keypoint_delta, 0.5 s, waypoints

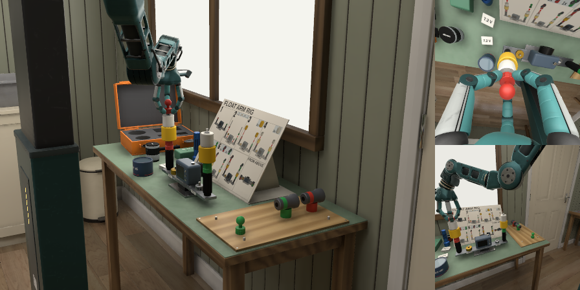R -176 385 1852, -1 100 0, 17 0 -99, 22, tips 0 -19 152, 16 9 152, -17 10 151. Base. Camera 635, 0 27 96, 100 0 0

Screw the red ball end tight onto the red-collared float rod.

R499500500488500499515499498t500497500i502501501m498501501 B500500500
